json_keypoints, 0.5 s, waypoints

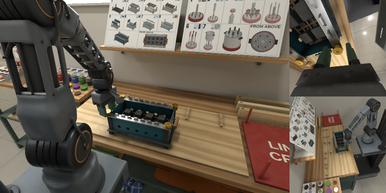R 344 70 150, 0 0 -100, -98 19 0, 44. Base. Camera -120 -298 560, 79 32 -52, 36 -93 -3
{"arm": {"points": [343.6, 70.0, 270.2, 375.6, 63.7, 150.3, 312.5, 76.0, 150.0]}, "base": [0.0, 0.0, 0.000]}

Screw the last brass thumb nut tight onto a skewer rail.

{"arm": {"points": [343.5, 70.1, 340.2, 375.7, 63.9, 220.4, 312.5, 76.2, 220.0]}}
